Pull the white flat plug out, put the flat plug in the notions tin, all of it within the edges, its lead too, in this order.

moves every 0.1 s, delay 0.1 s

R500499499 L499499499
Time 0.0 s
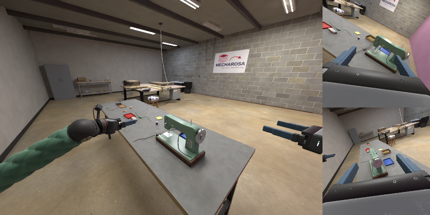C518 R607550345457507590590504543110e660654239 L451564387550521584587486452110e323607288

B500502499
B501506495
R498498498 B502512490
L498499499 B503519485
B504526479
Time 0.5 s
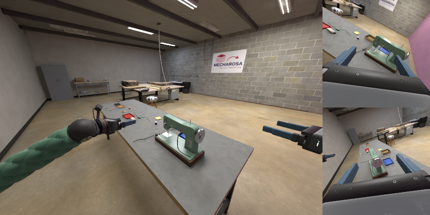C518 R607550345457507590590504543110e660654240 L450564388550521584587487452110e323607287

B506531475
B507538470
B508543465
B509548461
B510553457
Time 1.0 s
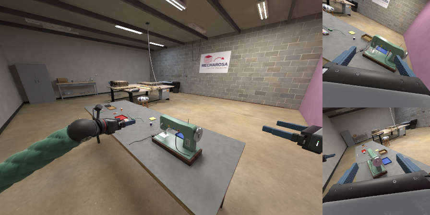C518 R607550345457507590590504543110e659654239 L450564388550521584587487452110e322607288

B511556455
B512561451
B513564449
B513567446
B514569445
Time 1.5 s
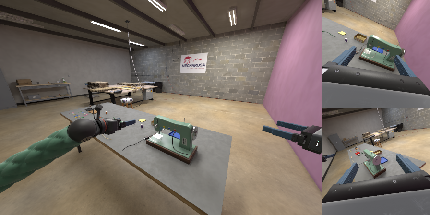C518 R607550345457507590590504543110e662654242 L451564388550521584587487452110e325607284

B515571443
B515572441
B514570443
B514570443
B514569444
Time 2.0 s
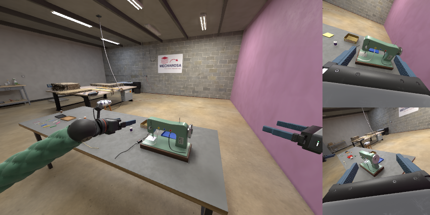C518 R607550345457507590590504543110e660654239 L451565388550521584587486452110e324607288

B514569444
B514567446
B513565448
B512561451
B511556455
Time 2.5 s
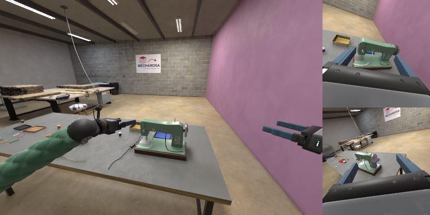C518 R607550345457507590590504543110e660654239 L451565388550521584587486452110e324607288

B510552458
B509549461
B508542466
B507537470
B506532474
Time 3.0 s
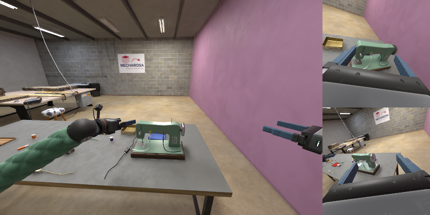C518 R607550345457507590590504543110e660654239 L451565387550521584587486452110e324607288

B505526479
B503520484
B502513490
B501506495
hold
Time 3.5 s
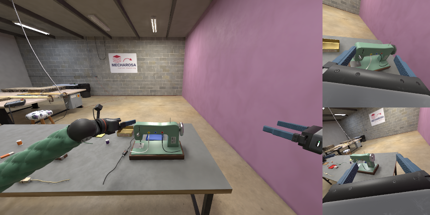C518 R607550345457507590590504543110e660654239 L451565387550521584587486452110e324607288

hold
hold
hold
hold
L506509501499496501488
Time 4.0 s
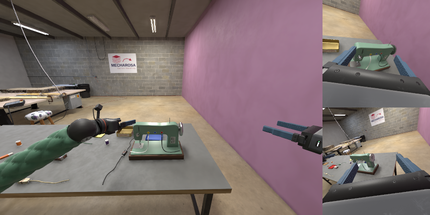C518 R607550345457507590590504543110e660654239 L451564387550521584587486452110e323607288

L514519504498491503469
L523529508498487504500
L527535509497484505462
L528539509497483505500
L526537509497483506480e553536538
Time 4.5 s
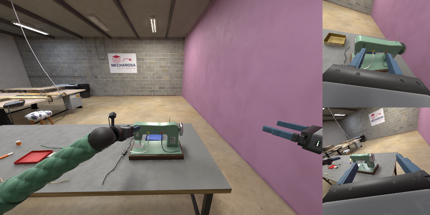C518 R607550345457507590590504543110e660654239 L462580392528528592596491474059e341622305

L523535509496483506500
L521533510496483505490
L518531513497485504500
L516531516498489503500
L511528521499494502500
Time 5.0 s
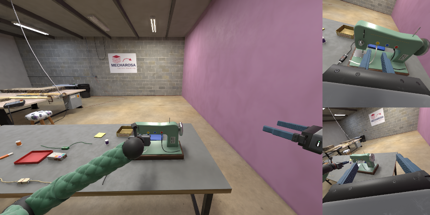C518 R607550345457507590590504543110e659654239 L473598399500534594600499500029e363634318

L506527526
L502522527
L500517524
L499510518
L499506511
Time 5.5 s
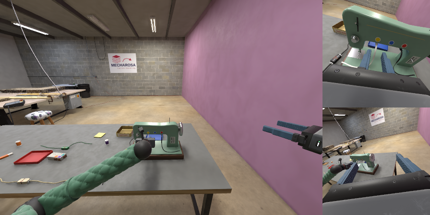C518 R607550345457507590590504543110e659654239 L475609411498534594600500502029e367637319

L499502505
hold
hold
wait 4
L498497499
Le502503499
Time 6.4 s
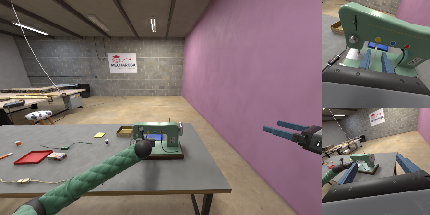C518 R607550345457507590590504543110e659654239 L474610413498534594600500502029e367637319

hold
L499499498
hold
L499499499
L499501503
L499503508
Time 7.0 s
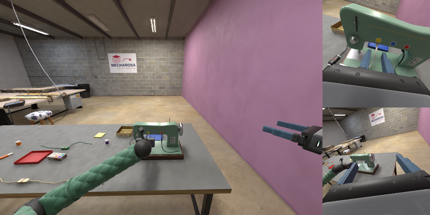C518 R607550345457507590590504543110e659654238 L474610413498534594600500502029e367638318

L499506513
L499508517
L500507517
L499504515
L499501512
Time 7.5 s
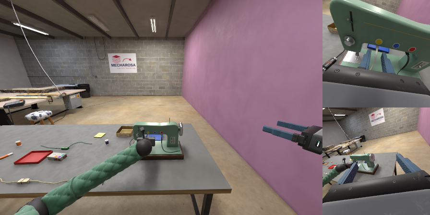C518 R607550345457507590590504543110e659654238 L474614421498534594600500502029e369638319

L499500509
L498499507
L498499505
hold
hold
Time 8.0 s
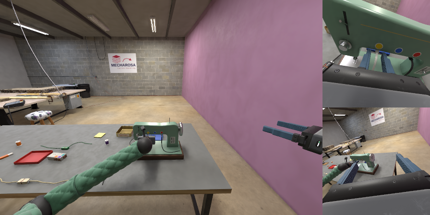C518 R607550345457507590590504543110e659654238 L474615426498534594600500502029e369638320

hold
hold
hold
L499498499500500500470
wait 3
L499499498
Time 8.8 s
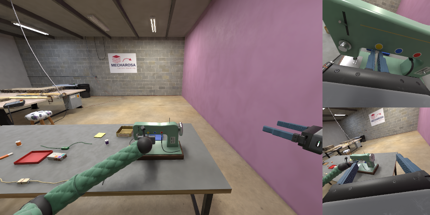C518 R607550345457507590590504543110e659654238 L474615426498534594600500502009e369637320

L499499496
L500499493
L500499489
L500499485
L499499482
L499498485
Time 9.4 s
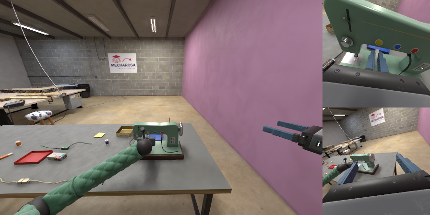C518 R607550345457507590590504543110e659654238 L474615420498534594600500502009e368638319

L499499492
L499499497
hold
hold
L499491487499500500500
L498482475498500500500
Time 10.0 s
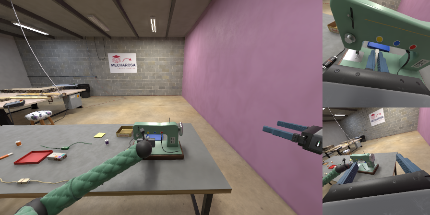C518 R607550345457507590590504543110e659654238 L474615418498534594600500502009e367639318

L491470470496500499500
L484461471495499499500e493487505
L477456478494499500500e491482507
L472455484494499500500
L466455489494499500500
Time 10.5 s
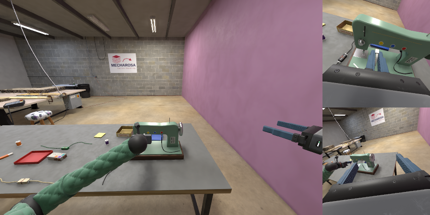C518 R607550345457507590590504543110e659654239 L469599405498541591600500503009e363633320

L461460491495499500500
L454468494495499500500
L449477497494499499500e469482482
L444484500494499499500e467485476
L444491504494499500500e468487473
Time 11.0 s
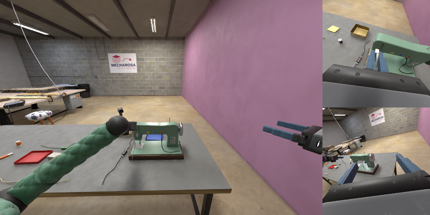C518 R607550345457507590590504543110e659654239 L447581402497550586600499504009e349619316

L444496510494499500500e470487473
L447498517494499500500e475488477
L455501528495499499500e487492488
L462500538494499499500e496492500
L472501545494499500500e508494514
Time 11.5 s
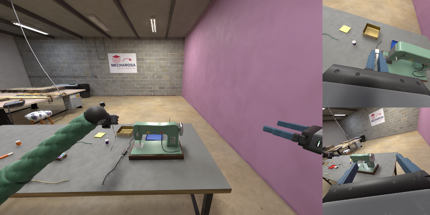C518 R607550345457507590590504543110e660654239 L421579410496559580600499506009e336612304

L481501549494499500500e517496524
L490502553495499500500e524497531
L495502554495499500500e527495534
L498501553495499500500e530494536
L499500553496499500500e532492536
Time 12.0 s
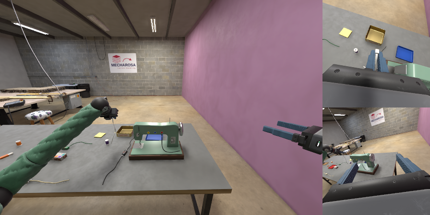C518 R607550345457507590590504543110e660654238 L411581439495569572600499507009e346608319

L500501553496499500500e534490536
L500501553496499500500e536489535
L500501555496499500500
L499501554496499500500
L499501554496499500500
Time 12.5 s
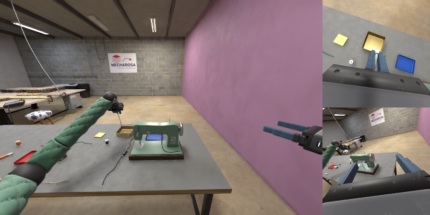C518 R607550344457507590590504543110e659654238 L410583465495575566600499509009e360603332

L499501554496499500500
L499501554496499500500
L499500553496500500500
L500500547496500500500
L500499539497499501500
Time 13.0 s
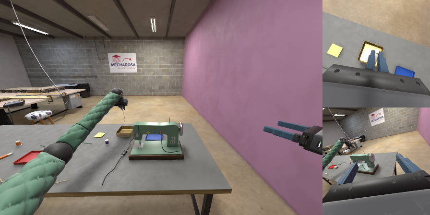C518 R607550344457507590590504543110e659654238 L409585494495581559600499510009e381588349

L500499526498499501500
L500498515
L499498507
hold
hold
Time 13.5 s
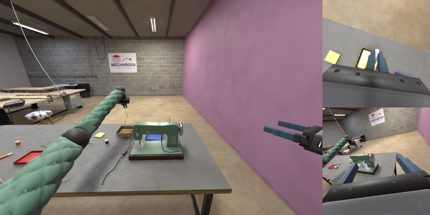C518 R607550344457507590590504543110e659654238 L409585508494583555599500510009e395576357

hold
hold
hold
hold
hold
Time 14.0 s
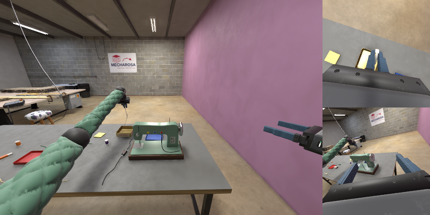C518 R607550344457507590590504543110e659654238 L409585508494583555599500510009e396576357

hold
hold
hold
L499500498
L497506500
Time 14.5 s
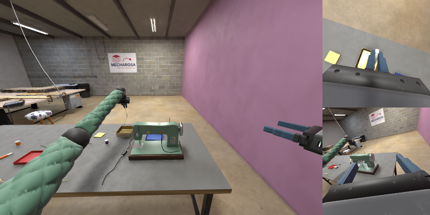C518 R607550344457507590590504543110e659654238 L409585508494583556599500510009e396576357

L494514501
L492522503
L491527503500499500500
L492529500
L493530496
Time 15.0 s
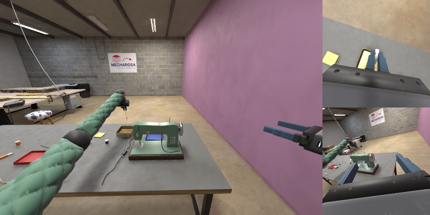C518 R607550344457507590590504543110e659654238 L406596510494583555599500511009e396581356

L494532491
L495533486
L498533481
L500533479
L501534482
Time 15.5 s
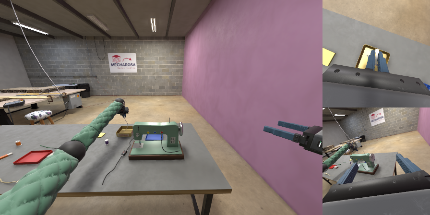C518 R607550344457507590590504543110e659654238 L404614503493583555599501512009e387597350

L503533488
L505533495
L506533501
L506532506
L505530508
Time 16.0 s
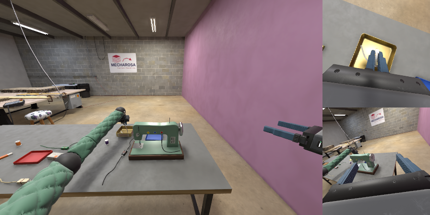C518 R607550344457507590590504543110e659654238 L406630500494583555599500511009e386605347

L504528508
L504524506
L503521503
L501517501
L500512500
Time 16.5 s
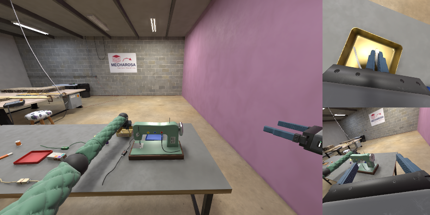C518 R607550344457507590590504543110e659654238 L409645504493583555599500511009e393608349

L499508500
L499503499
hold
hold
hold
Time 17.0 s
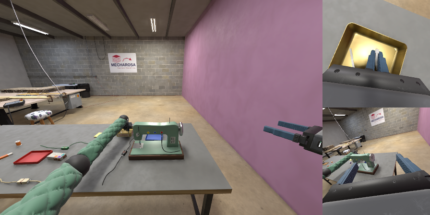C518 R607550344457507590590504543110e659654238 L409649505493583555599500511009e395609349

L499499498500500500521
hold
hold
hold
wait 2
L499493499
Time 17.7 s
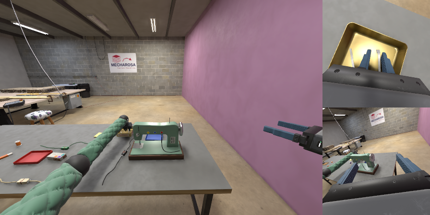C518 R607550344457507590590504543110e659654238 L409649505493583555599500511030e394609349

L499486498
L500477496
L500470495
L500464493500500499517
L500460488
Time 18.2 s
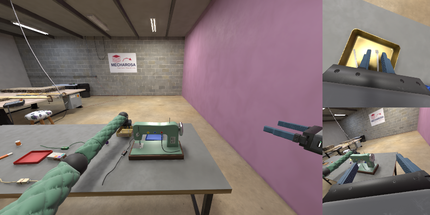C518 R607550344457507590590504543110e659654238 L409637503494583555599500511030e391606348

L500459483500500500540
L501457480500500500528
L502456478500500500531
L502455477
L501461480499500500516
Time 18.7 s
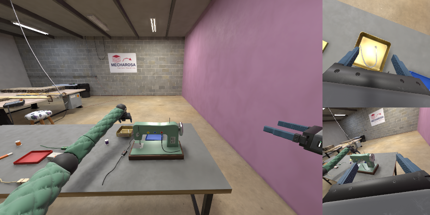C518 R607550344457507590590504543110e659654238 L411615493493583556599500511097e381603345

L500470485
L500481490
hold
hold
hold
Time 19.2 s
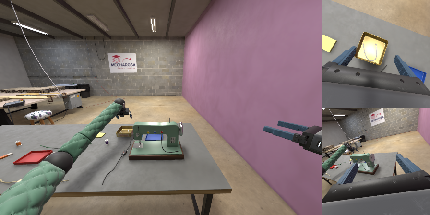C518 R607550344457507590590504543110e659654238 L411607489493583555599500512110e378601345

L499498498
hold
hold
hold
hold
hold
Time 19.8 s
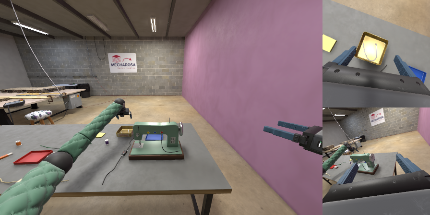C518 R607550344457507590590504543110e659654238 L411607489493583555599500511110e378601344

hold
hold
hold
hold
hold
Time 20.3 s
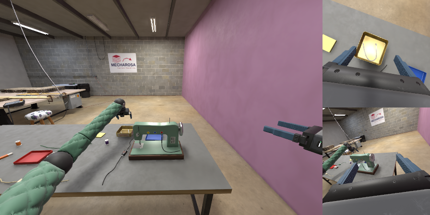C518 R607550344457507590590504543110e659654238 L411607489493583555599500511110e378601344

done
